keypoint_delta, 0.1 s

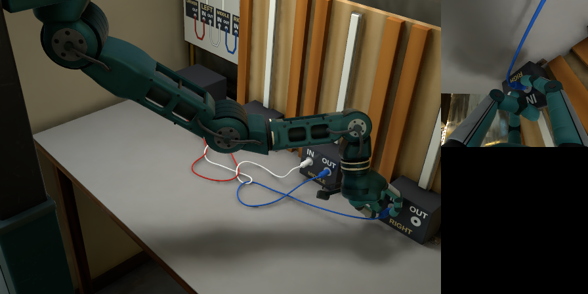R 377 757 862, 57 81 11, 50 -46 73, 32, tips 0 30 107, 19 11 153, -19 11 152. Base. Camera 1638, 0 56 83, 100 -1 0

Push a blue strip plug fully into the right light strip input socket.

R490503492503497502500500494t500500500i500500500m500500500
